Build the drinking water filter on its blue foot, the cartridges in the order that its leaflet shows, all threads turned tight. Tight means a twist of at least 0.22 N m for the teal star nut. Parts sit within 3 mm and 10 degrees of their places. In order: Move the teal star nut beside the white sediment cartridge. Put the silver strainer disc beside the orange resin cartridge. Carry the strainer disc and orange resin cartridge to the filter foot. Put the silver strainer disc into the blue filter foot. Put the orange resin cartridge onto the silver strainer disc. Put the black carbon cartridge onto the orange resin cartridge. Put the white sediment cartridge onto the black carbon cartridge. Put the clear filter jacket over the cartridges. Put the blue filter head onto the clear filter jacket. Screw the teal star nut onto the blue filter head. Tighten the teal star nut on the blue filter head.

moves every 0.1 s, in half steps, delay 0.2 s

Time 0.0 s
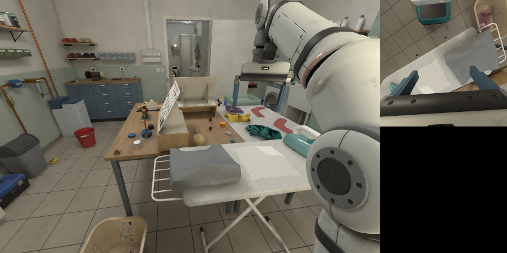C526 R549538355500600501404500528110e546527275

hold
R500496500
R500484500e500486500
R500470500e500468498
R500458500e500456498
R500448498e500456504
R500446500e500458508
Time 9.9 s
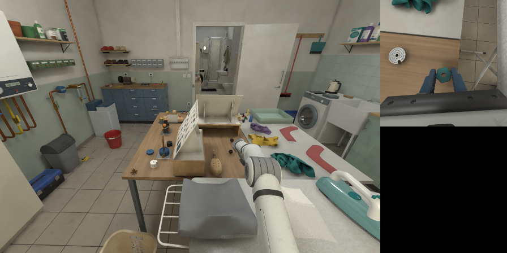C526 R602666433554583511520500402032e558587341

R420424475498480506500
R418426477498480504500
R418426477498478504500
R416428477498478504500
R414430477498478504500
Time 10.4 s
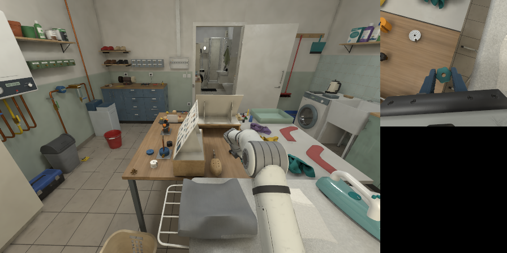C526 R581645427548586519538500407032e550565329

R412430479498478502500
R410432481498476500500
R410434481500476500500
R408436483500476500500
R406438485500474500500
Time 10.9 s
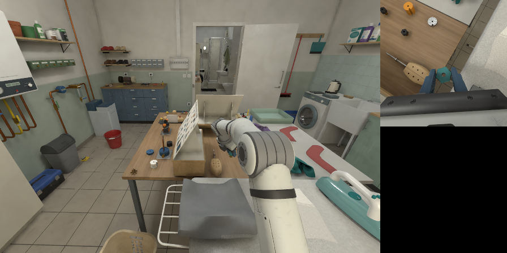C526 R558627421542587528556500417032e541551317

R404444487500474500500
R400448487500474500500
R396456489500474502500
R392466491498472502500
R388480493496472504500
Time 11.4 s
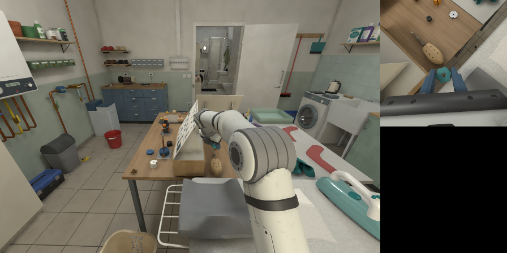C526 R533612417534586537574500433032e533543307

R384488497494472504500
R384500501492472506500
R384512505492470506500
R388524507492472504500
R390532511494472504500
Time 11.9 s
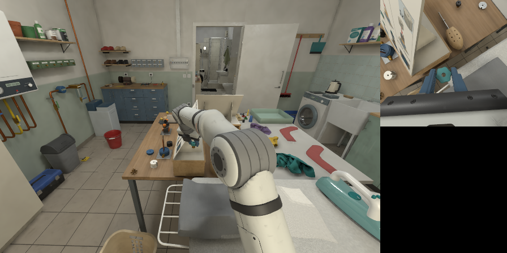C526 R503609416521589540588500453032e524544306

R394540517496474502500
R398548521498474502500
R404558525500476502500
R412566529502478502500
R420574533504478500500
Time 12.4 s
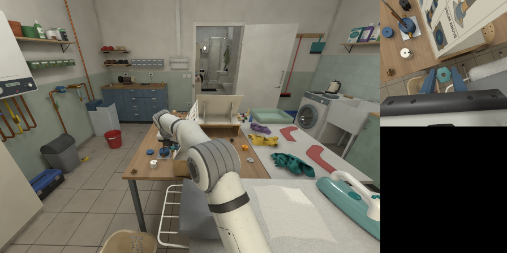C526 R475619420510591540597499476032e512555313

R426580535506478500500
R436584539508480500500
R446588539510482500500
R452594541512484500500
R456596541514484502500
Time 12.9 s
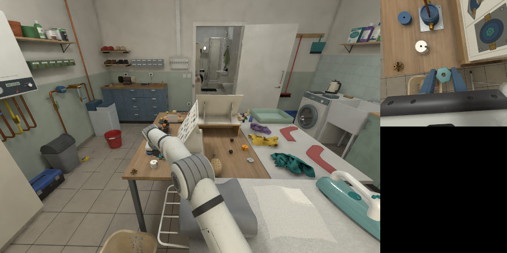C526 R455639429503590544600499495032e501572322

R462598540514484502500
R468594536514486502500
R478580528510488502500
R486562518508492502500
R496546510
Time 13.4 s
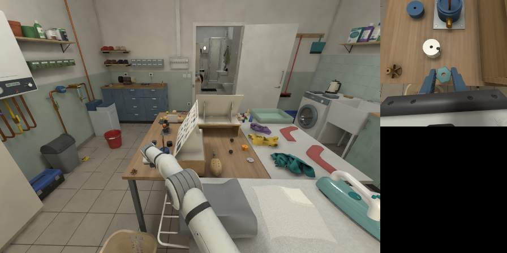C526 R445664438496584554600500508032e495592329

R498536504
R500526502
R502520500
hold
hold
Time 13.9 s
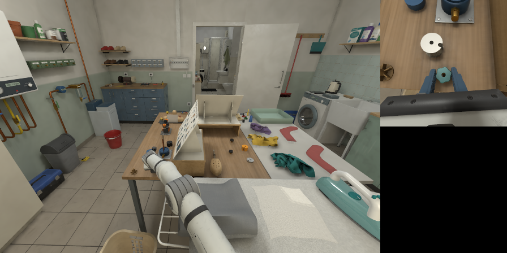C526 R443675440494583556599500511032e494601331

hold
R500502500500500498522
hold
hold
hold
hold
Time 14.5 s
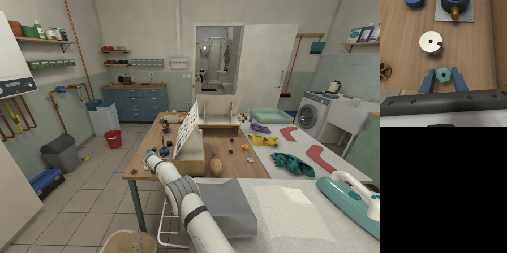C526 R443676440494583556599499511040e493602331

hold
R500496498
R500478496
R502454492
R508428478500502502500
